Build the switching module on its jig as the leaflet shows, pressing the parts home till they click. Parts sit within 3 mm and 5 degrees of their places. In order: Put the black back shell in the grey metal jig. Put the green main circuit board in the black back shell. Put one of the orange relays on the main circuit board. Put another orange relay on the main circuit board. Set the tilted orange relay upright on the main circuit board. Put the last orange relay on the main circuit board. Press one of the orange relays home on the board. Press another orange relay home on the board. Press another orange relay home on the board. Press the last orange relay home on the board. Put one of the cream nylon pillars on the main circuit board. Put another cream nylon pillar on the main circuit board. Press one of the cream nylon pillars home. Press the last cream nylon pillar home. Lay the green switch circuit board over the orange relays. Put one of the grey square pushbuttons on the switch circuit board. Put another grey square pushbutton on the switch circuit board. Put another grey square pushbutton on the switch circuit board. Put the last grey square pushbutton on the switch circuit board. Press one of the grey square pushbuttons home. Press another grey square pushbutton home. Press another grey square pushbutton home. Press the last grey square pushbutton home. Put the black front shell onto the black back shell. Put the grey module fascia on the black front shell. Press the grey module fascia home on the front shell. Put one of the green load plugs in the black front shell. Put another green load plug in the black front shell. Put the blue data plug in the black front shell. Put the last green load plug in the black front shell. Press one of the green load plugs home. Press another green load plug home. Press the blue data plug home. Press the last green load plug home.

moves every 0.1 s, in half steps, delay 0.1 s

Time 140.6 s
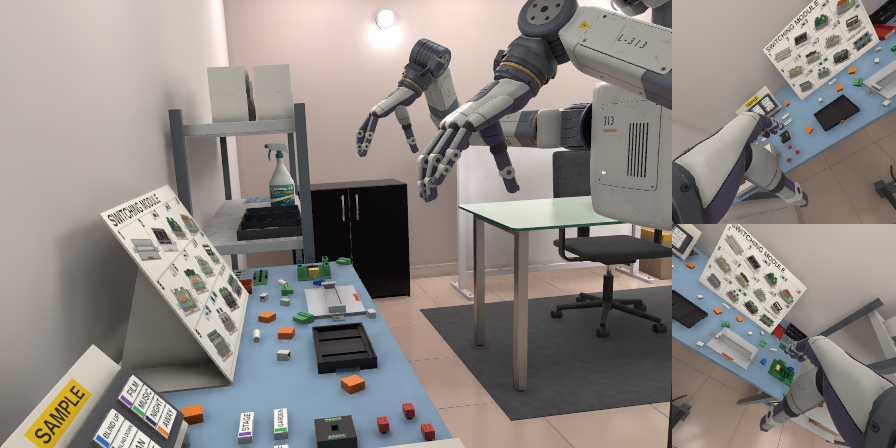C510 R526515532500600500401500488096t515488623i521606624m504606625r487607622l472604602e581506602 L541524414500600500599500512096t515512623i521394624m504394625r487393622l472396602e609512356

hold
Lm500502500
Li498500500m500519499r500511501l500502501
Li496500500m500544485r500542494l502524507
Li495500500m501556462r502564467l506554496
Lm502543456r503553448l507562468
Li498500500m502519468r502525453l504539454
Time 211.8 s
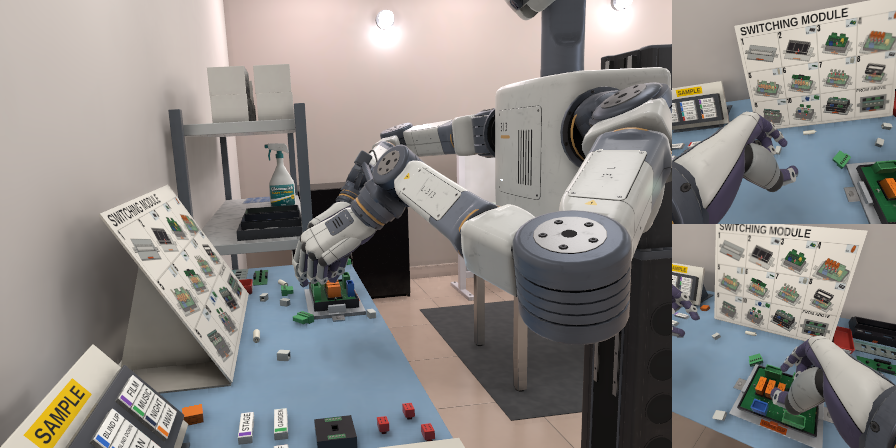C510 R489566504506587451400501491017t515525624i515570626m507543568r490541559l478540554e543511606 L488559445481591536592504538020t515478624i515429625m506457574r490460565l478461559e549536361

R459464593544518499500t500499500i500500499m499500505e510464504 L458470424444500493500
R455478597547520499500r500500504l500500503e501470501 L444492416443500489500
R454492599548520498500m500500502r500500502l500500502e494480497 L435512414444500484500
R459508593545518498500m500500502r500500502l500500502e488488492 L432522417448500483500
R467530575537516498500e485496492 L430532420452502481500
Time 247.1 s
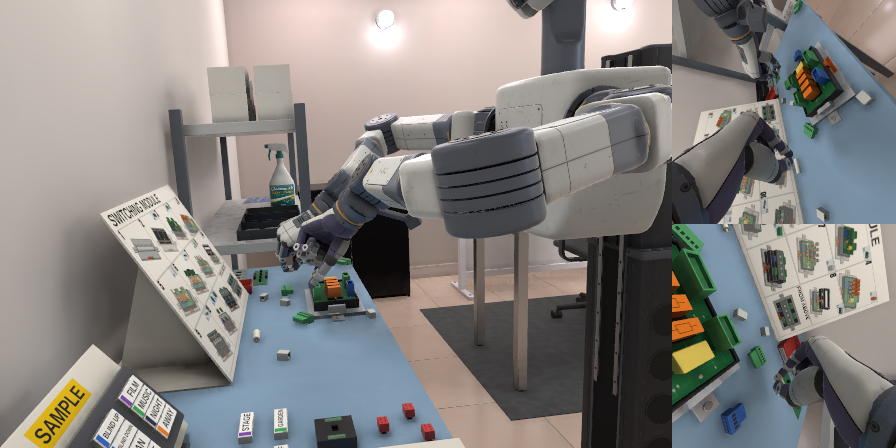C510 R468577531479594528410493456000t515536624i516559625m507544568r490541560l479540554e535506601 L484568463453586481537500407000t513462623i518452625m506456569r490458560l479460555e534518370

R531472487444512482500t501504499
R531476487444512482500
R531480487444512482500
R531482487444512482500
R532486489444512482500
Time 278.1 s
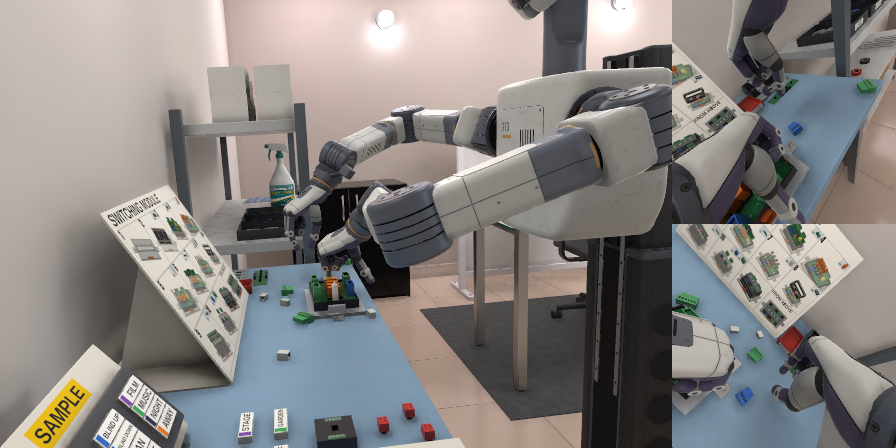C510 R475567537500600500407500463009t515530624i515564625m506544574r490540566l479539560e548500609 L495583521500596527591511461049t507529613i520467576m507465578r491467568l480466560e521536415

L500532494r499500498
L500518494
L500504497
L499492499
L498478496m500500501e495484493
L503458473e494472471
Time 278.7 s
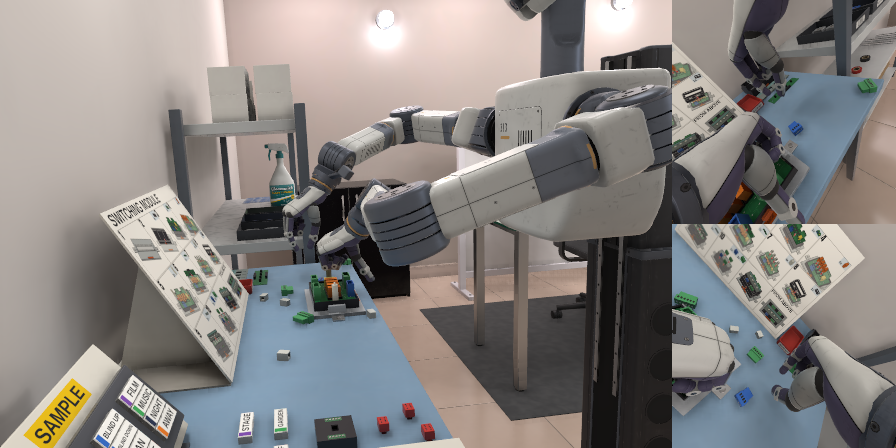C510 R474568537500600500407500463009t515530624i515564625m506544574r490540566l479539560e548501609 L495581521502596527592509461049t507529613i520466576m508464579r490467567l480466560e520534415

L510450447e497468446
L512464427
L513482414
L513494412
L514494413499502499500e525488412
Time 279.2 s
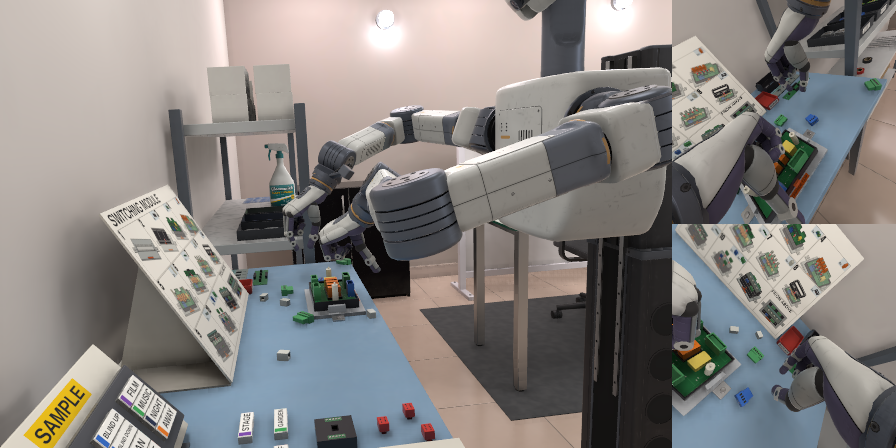C510 R474568537500600500407500463009t515530624i515564625m506544574r490540566l479539560e548501609 L498573503502596527592509462049t507529613i520466576m507464579r490467567l480466560e523530396

L514494416e528484415
L513494417e533484416
L512498422e536488425
L509496433e535488435
L505498459
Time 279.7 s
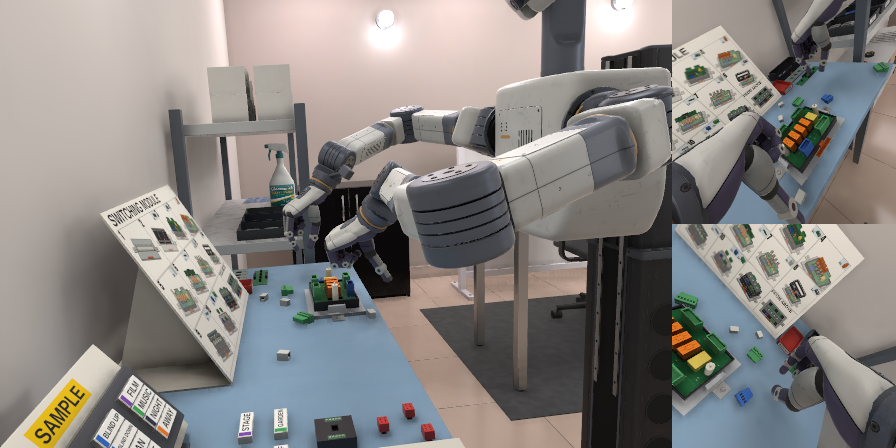C510 R474568537500600500407500463009t515530624i515564625m506544574r490540566l479539560e548500609 L502571482503596527592508461049t507529613i520466576m507464579r490467567l480466560e532526376

hold
hold
L500500503
R496498502t500493500i500506500
R482484511500504500500t500488500i500511500
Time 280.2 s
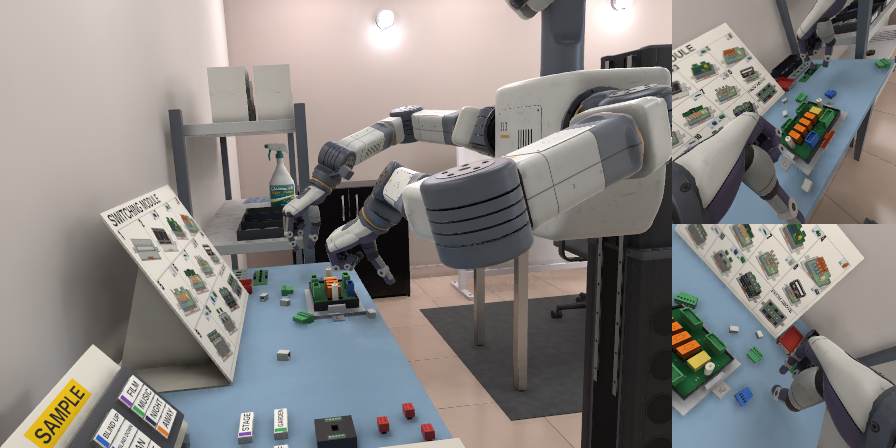C510 R474568537500600500407500463010t515530624i515565625m506544574r490540566l479539560e548500609 L502571480503596527592508461049t507529613i520466576m507464579r490467567l480466560e533526374

R464472524500508500500
R442484540500514500500
R430508550500518500500
R423528555500520500500
R422538553500520500500e465498479
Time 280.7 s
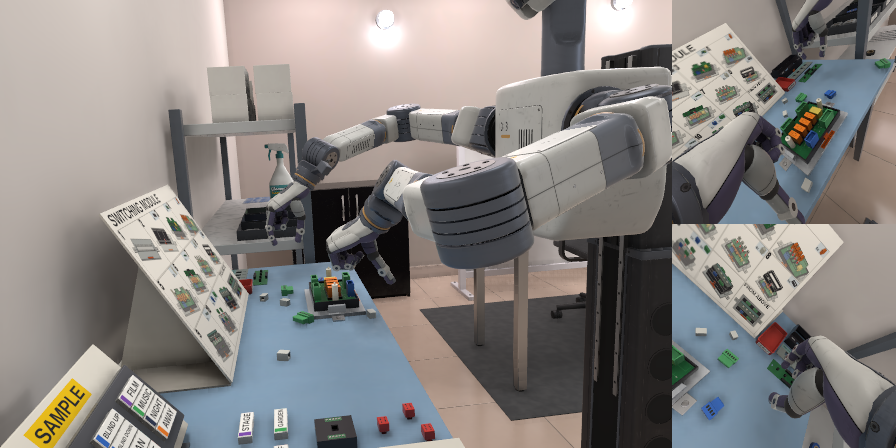C510 R461566546500600500404500473027t515518624i515575625m506544574r490540566l479539560e546499608 L502571480503596527592508461049t507529613i520466576m507464579r490467567l480466560e533526374

R427548550500518500500
R438552544501516501500
R453558533501512501500
R470554521501508501500
R485536511
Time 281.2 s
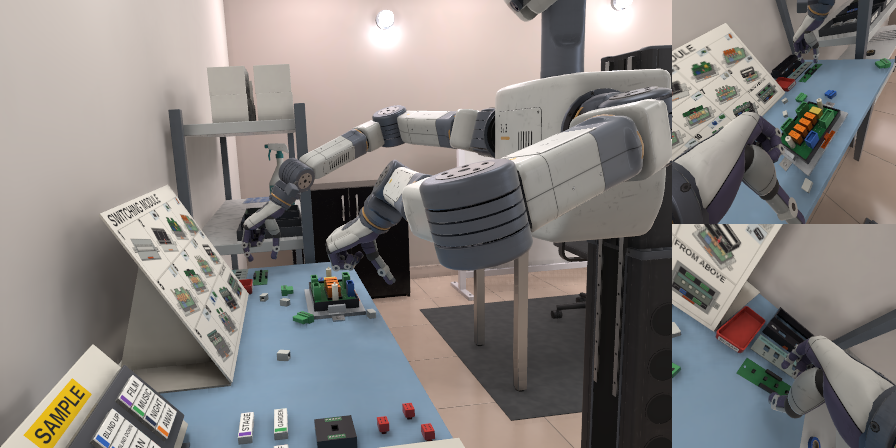C510 R444580557501600500401501487027t515518624i515575625m506544574r490540566l479539560e535502601 L502571480503596527592508461049t507529613i520466576m507464579r490467567l480466560e533526374

hold
R500500500499502501500
hold
R501500501500500500500
hold
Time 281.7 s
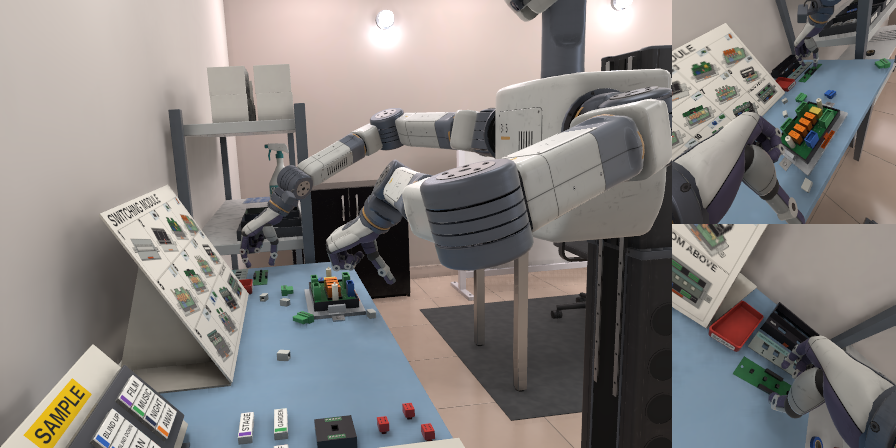C510 R444582558500600500401500488027t515518624i515575625m506544574r490540566l479539560e534503600 L502571480503596527592508461049t507529613i520466576m507464579r490467567l480466560e533526374

hold
R500512500
R500522500
R500526500500498500500
R499524501
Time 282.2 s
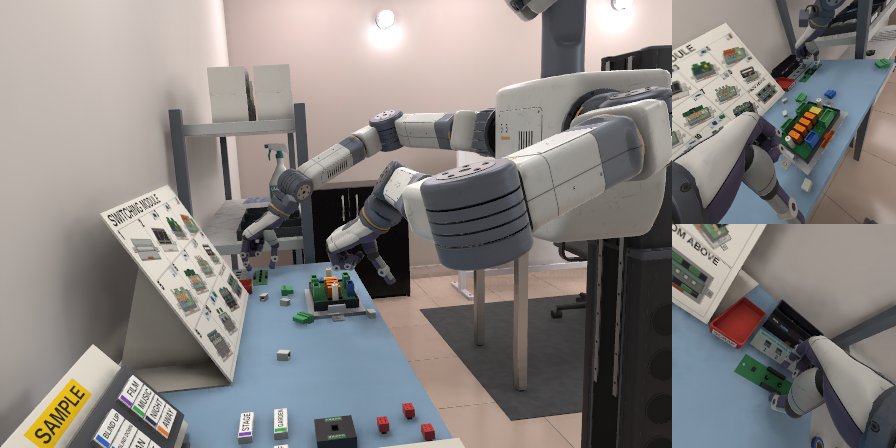C510 R444585558500600500401500488027t515518624i515575625m506544574r490540566l479539560e534504600 L502571480503596527592508461049t507529613i520466576m507464579r490467567l480466560e533526374

R500522500
R500518500e496498496
R500510500
hold
hold
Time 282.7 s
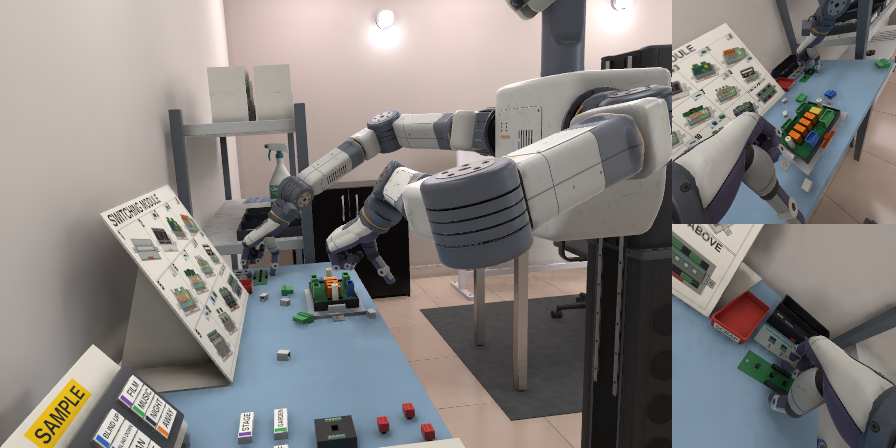C510 R444589558500600500401500487027t515518624i515575625m506544574r490540566l479539560e533505599 L502571480503596527592508461049t507529613i520466576m507464579r490467567l480466560e533526374

Ri499501500
Rt500505500i499496500
hold
Ri500495500
Rt500504500i501495500
Ri501494500
Rt500503500i500494500
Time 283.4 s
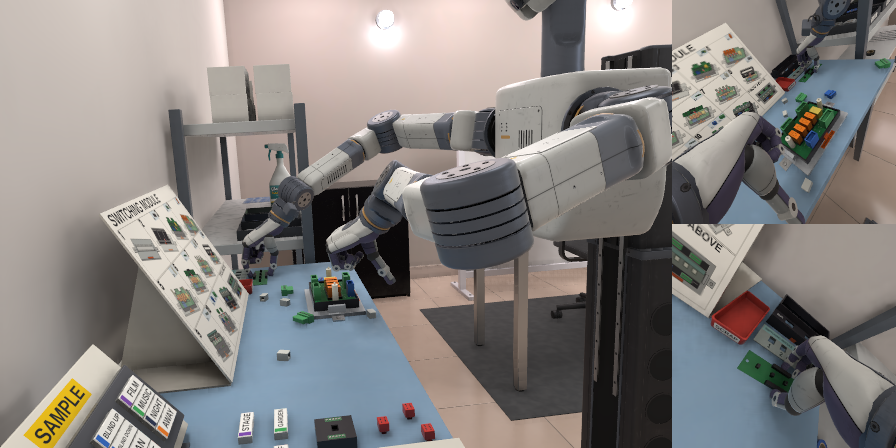C510 R444589558500600500401500487020t515523624i515572626m506544574r490540566l479539560e533505599 L502571480503596527592508461049t507529613i520466576m507464579r490467567l480466560e533526374

Ri500495499
Rt500509498i501489497m500500498r500500498l500500498
Rt501516496i502484496m500500497r500500497
Rt501517496i502484496m500500497l501500497
R500498500t501518496i502483496m500500497r500500497
R503480497m500500497r500500497l501501498
R507456490m500500497l500500498
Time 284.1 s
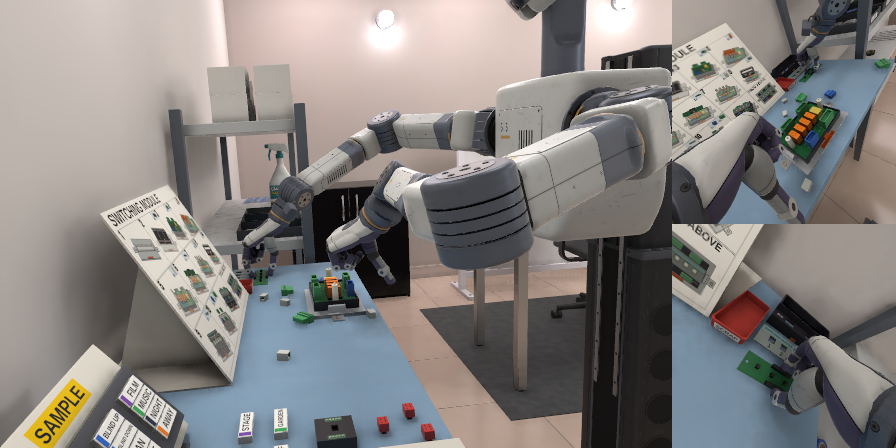C510 R444589558500600500401500487017t515524624i515570625m506544570r490540562l479539557e533504599 L502571480503596527592508461049t507529613i520466576m507464579r490467567l480466560e533526374

R519438474m500500497r500500497l500500498
R532434459
R545440444m500500497r500501497l500501498
R555446434e513478506
R559454426m500500497r500501498l500501498
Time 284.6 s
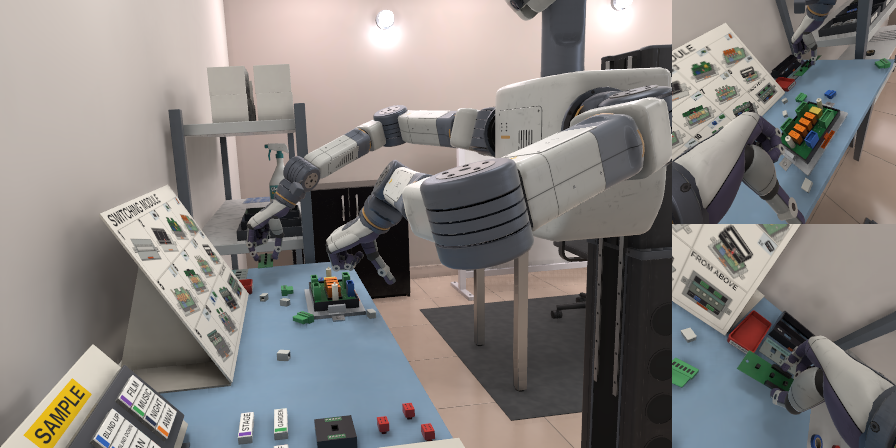C510 R452573548500600500401500487017t515525624i515570625m506544566r490540559l479540554e538499602 L502571480503596527592508461049t507529613i520466576m507464579r490467567l480466560e533526374

R561462423
R563468422
R565472419m500501499r499501499l500501499
R565478419e478480480
R565484419e470478473
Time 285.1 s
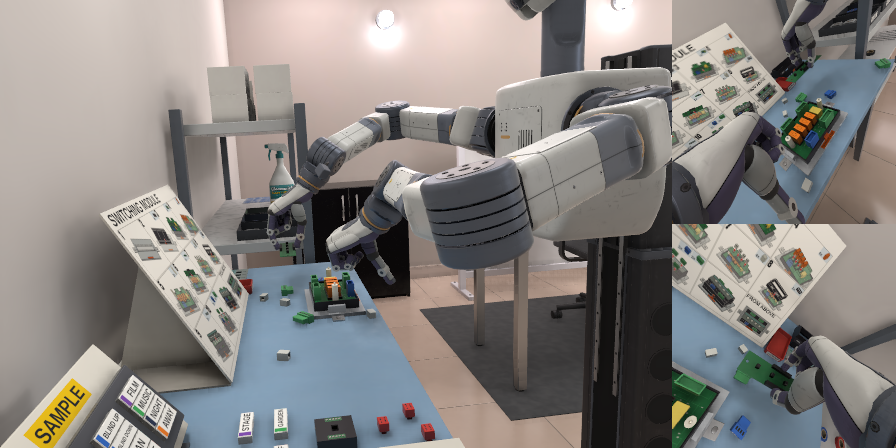C510 R469564528500600500401500488018t515525624i515570625m506544563r490541557l478541552e535496600 L502571480503596527592508461049t507529613i520466576m507464579r490467567l480466560e533526374

R565490419r500501499l500500499e463482466
R567498417e455484457
R563510422
R556522429
R541536448
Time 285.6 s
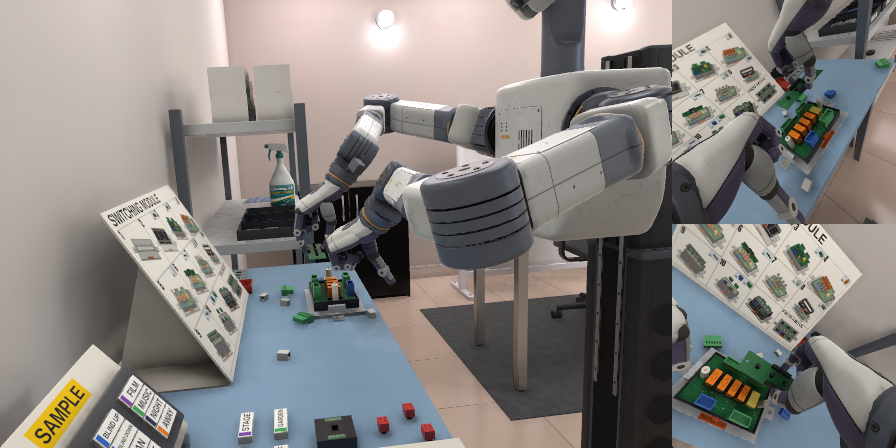C510 R486564508500600500401500487018t515525624i515570625m506545563r490542556l478542551e524493589 L502571480503596527592508461049t507529613i520466576m507464579r490467567l480466560e533526374

R527544468
R513532485
hold
L500500500
hold
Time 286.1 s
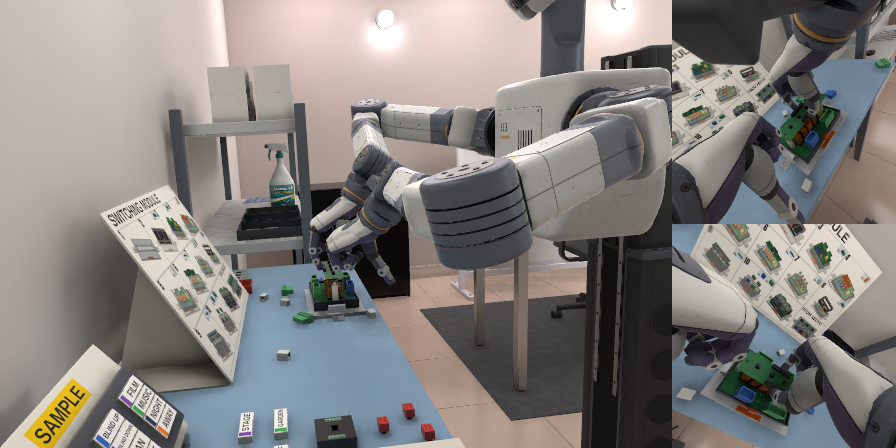C510 R491571502500600500401500487018t515525624i515570625m506545563r490542556l478542551e520496585 L502571480503596527592508461049t507529613i520466576m507464579r490467567l480466560e533526374

hold
R500502500
R500504500
R500508500499500501500
R500512500
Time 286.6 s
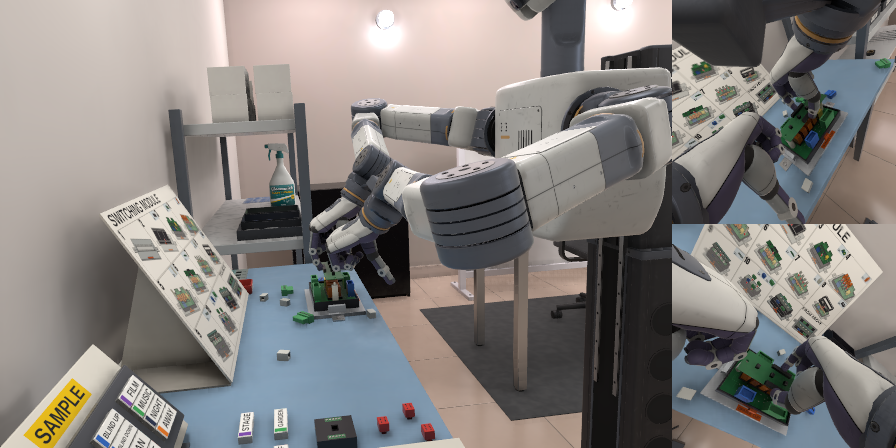C510 R491571502500600500401500487018t515525624i515570625m506545563r490542556l478542551e520497585 L502571480503596527592508461049t507529613i520466576m507464579r490467567l480466560e533526374

R500512500
R500508500
R500506500
R500506500
hold
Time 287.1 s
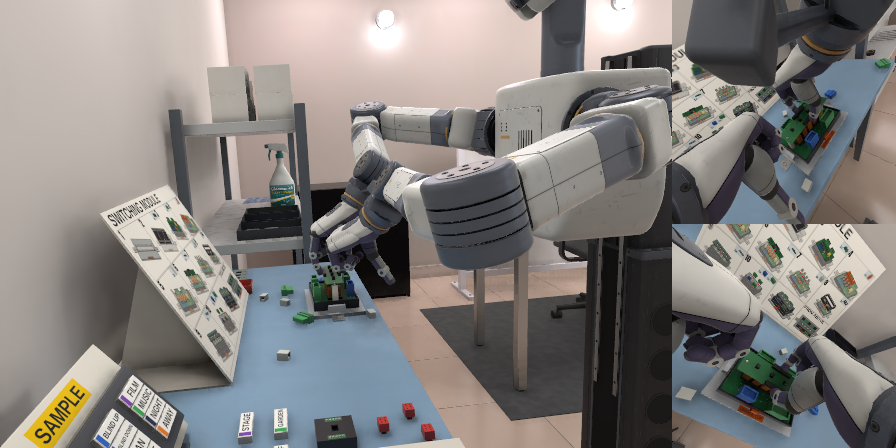C510 R491573502500600499401499487018t515525624i515570625m506545563r490542556l478542551e520498585 L502571480503596527592508461049t507529613i520466576m507464579r490467567l480466560e533526374

hold
hold
Rt501509498i502491498 Lt509471511i501493530m499492495r500492499l499495500
Rt500501500i500499500 Lt508471511i495466549
Rt500498500i500502500 Li495465544
Rt500496500i500504500 Lt502484502i494473520
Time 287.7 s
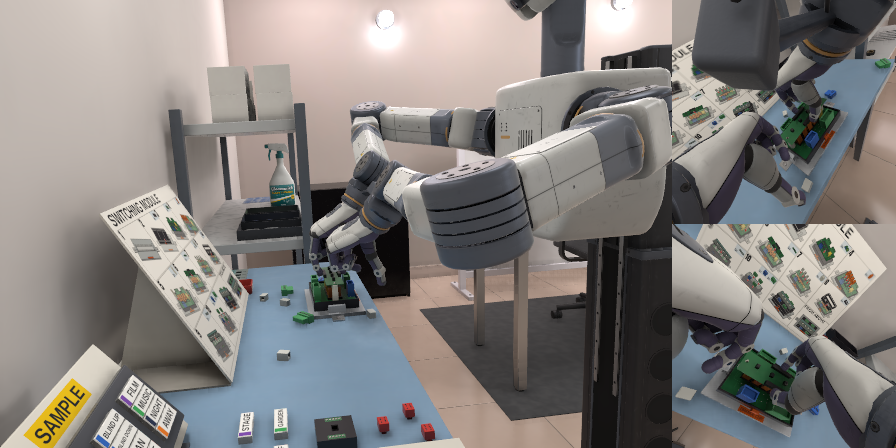C510 R491574502499600499401499487020t515523625i515571626m506545563r490542556l478542551e520498585 L502571480503596527592508461039t514503624i517441622m506456574r490460566l479461560e533526374

Rt500493500i500506500m500499503r500499502l500499501 Lt501490500i498493503
Rm500500506r500497503l501497503 Lt500491500
Rt500497500i500502500m500500506r500498506l500499504 Lt500494500
Rm500500506r500499504l501499503 Lt500494500
Rm500499505r500500503l501500506 Lt500494500
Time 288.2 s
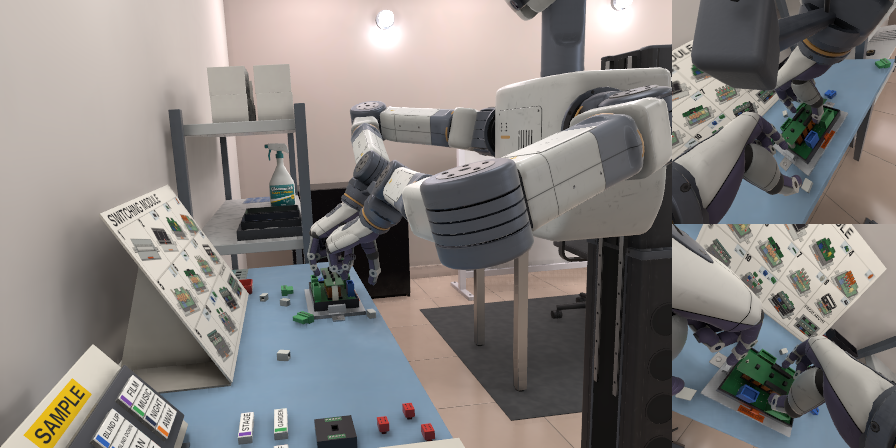C510 R491574502499600499401499487028t515517624i515577626m506544569r490540561l478540554e520498585 L502571480503596527592508461030t515490624i515434625m506456574r490460566l479461560e533526374

Rm500499505r500500502 Lt500490500
Rr500500502 Lt500488500
Rr500500502 Lt500487500
Rr500500502 Lt501495499i501506499l500500499
Rr500500502 Lt502480494i503522493m500500498r500500498l500500498
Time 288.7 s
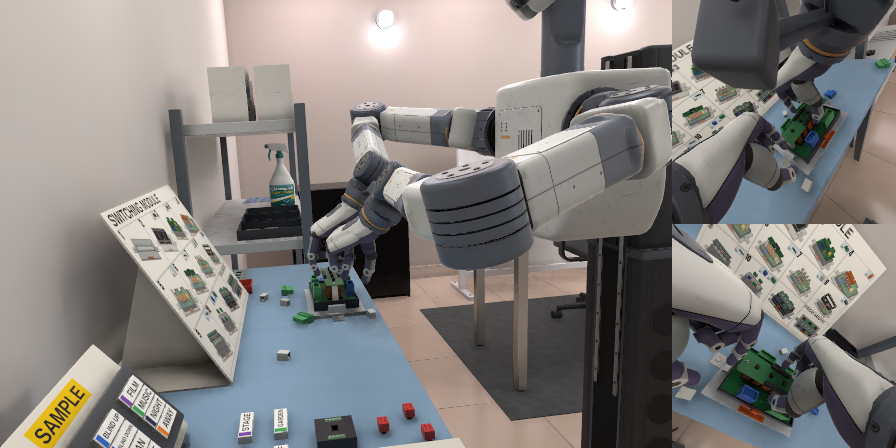C510 R491574502499600499401499487028t515517624i515577626m506543574r490540564l479539559e520498585 L502571480503596527592508461014t515475624i515435625m506456574r490460566l479461560e533526374

Rr500500502 Lt500495499i500504499m500501500r500500501l500500499
Lt502478494i503515494m500500498r500500498l501500499
Lt499507503i498486504m500500501r500500501l501500501
hold
R500498500 Ll500500501
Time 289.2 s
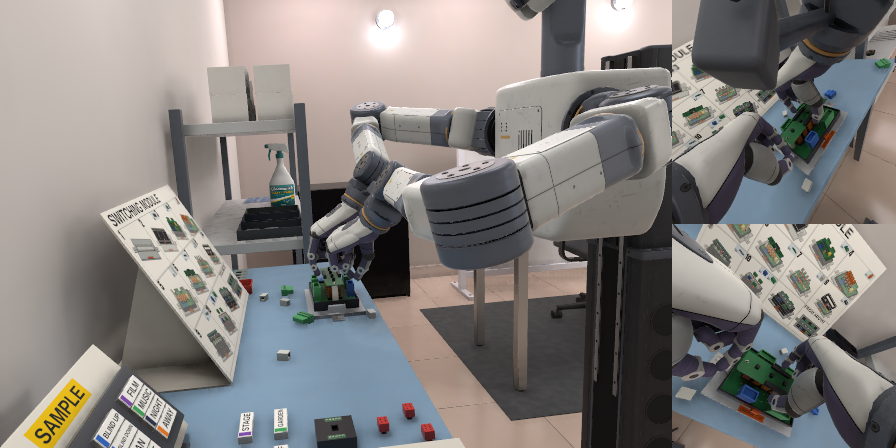C510 R491574502499600499401499487028t515517624i515577626m506543574r490540566l479539559e520498585 L502571480503596527592508461004t516467623i516440624m506456573r490460565l479461559e533526374

R500494500
R500488500
R500484500e503484500
R497470506500498500500 L495490493499494499500
R494450516 L488470484493482496500
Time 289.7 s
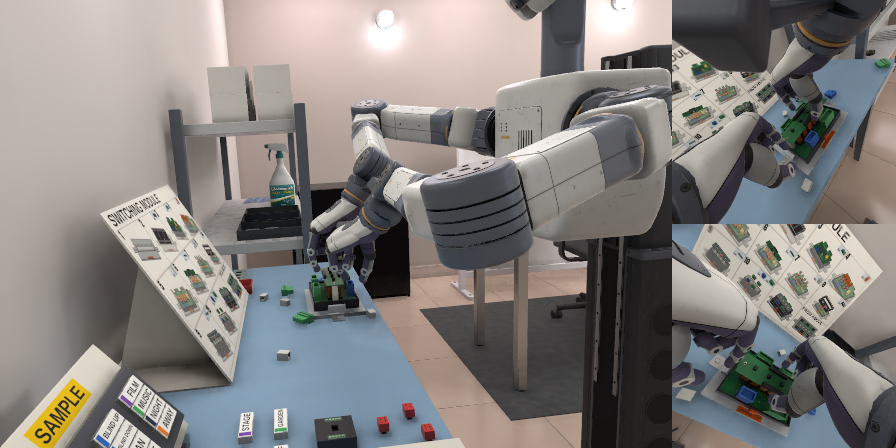C510 R491570502499600500401499487028t515517624i515577626m506543574r490540566l479539559e521495585 L502571480503596527592507462012t515472624i515435625m507456574r490460566l479461559e533526374

R483444536500492500500 L479462476488468492500
R472452564501486499500 L474472469484458491500
R462470587501482499500e581502574 L468484463482452490500e480468525
R455486597500482500500e586512572 L464492459481450488500
R457502596500480500500e579522561 L464498456480448487500
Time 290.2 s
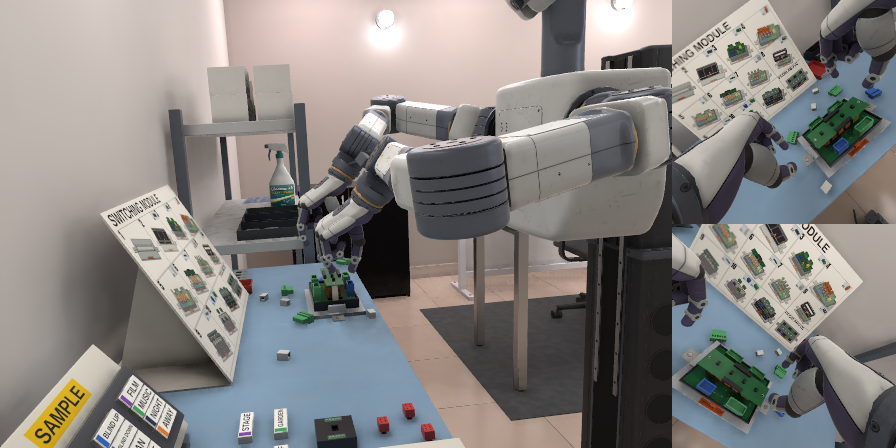C510 R483560519500600500403500475028t515517624i515577626m506543574r490540566l479539559e537494601 L495564470504599515600496498012t515472624i515435625m507456574r490460566l479461559e528518379

R459514593500480500500e569526546 L464502456480448487500
R464528581500484500500 L465506458480448487500
R472540561501488501500 L464508456480448487500
R483538536501492501500 L464510456480448487500e483482536
R492522515 L464514456478448488500e481460542
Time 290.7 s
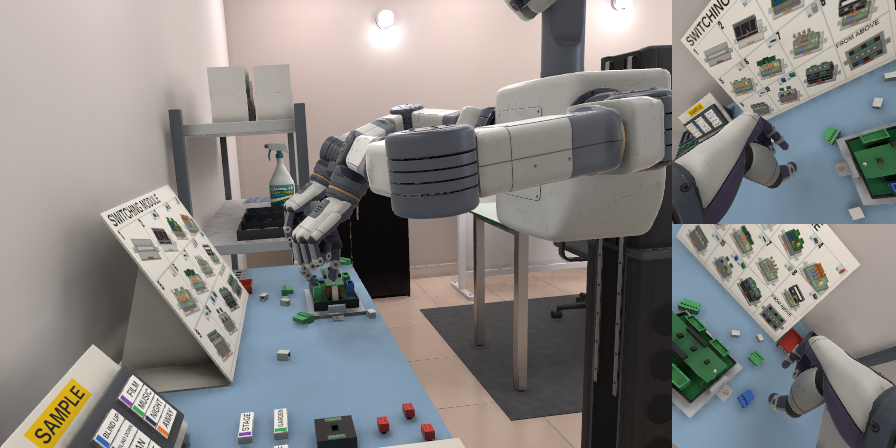C510 R474567537500600500407500463028t515517624i515577626m506543574r490540566l479539559e549499609 L486566458513599501588488546012t515472624i515435625m507456574r490460566l479461559e523515388

L464516456480448490500e481450542
L462518455481448488500e485454543
R500498500 L462518455481448488500e485458549
L462524455480448487500e486472555
L463528458481448488500e487500553
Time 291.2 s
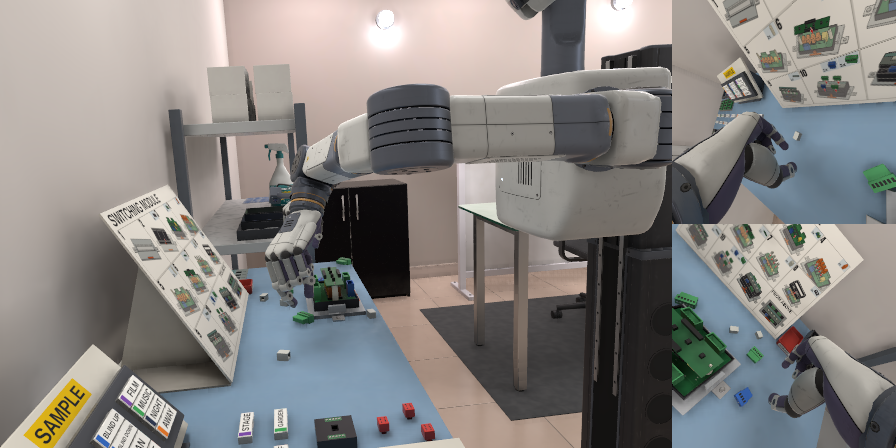C510 R474568538499600500407500463028t515517624i515577626m506543574r490540566l479539559e549500609 L477571446526596493556491582012t515472624i515435625m507456574r490460566l479461559e519504400

L465534458481450488500e489512554
L470544462482456490500e491524551
L474548469487466494500e491530549
L485544481491478495500
L492524490496490499500
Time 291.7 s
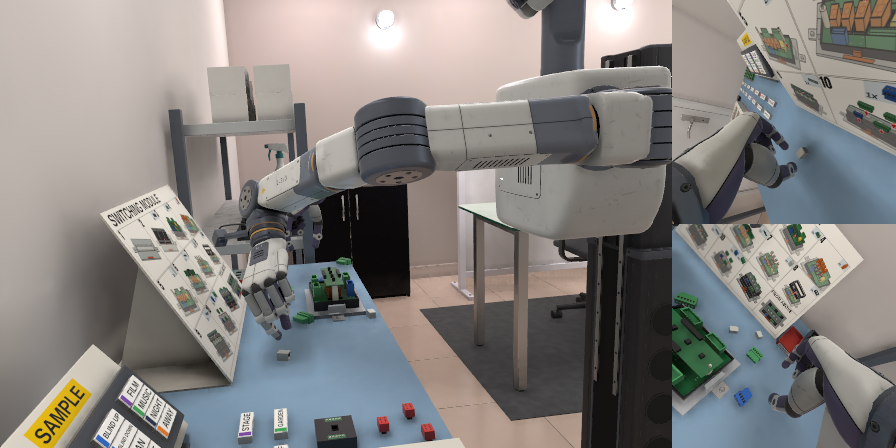C510 R474568538500600500407500463028t515517624i515577626m506543574r490540566l479539559e549500609 L471581437537593492523499597012t515472624i515435625m507456574r490460566l479461559e516510412

hold
hold
hold
L500510500
L500520500
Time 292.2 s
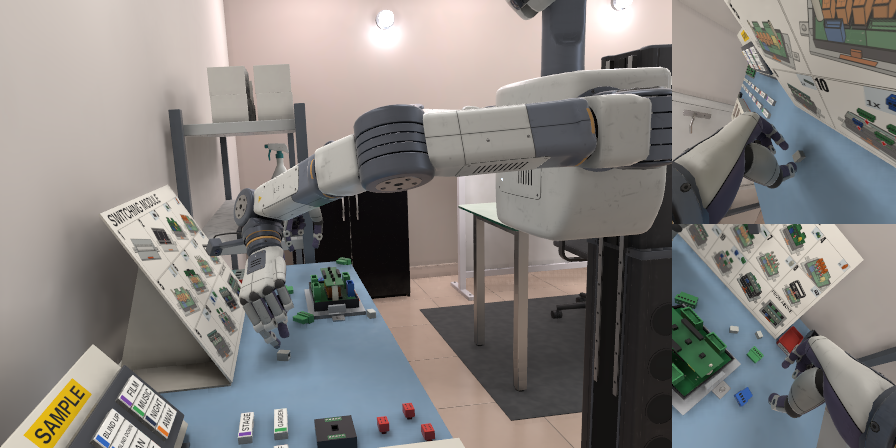C510 R474568538499600500407500463028t515517624i515577626m506543574r490540566l479539559e549500609 L470583437536593492522500597012t515472624i515435625m507456574r490460566l479461559e516511413

L500524500
L500522500
L500522500
L500518500
L500510500
